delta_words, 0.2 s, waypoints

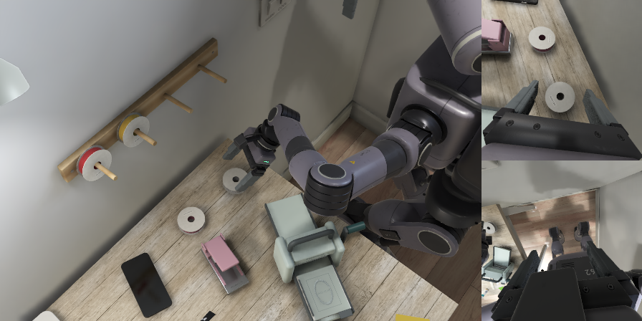R 296 964 1053, 0 100 0, 65 0 76, 94. L -7 1254 746, -55 81 -19, -33 -1 94, 87. Camera 2071, 0 85 53, 100 -1 0

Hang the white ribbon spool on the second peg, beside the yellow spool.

R right 0 L left 1 down 13 near 1 tipaway 0
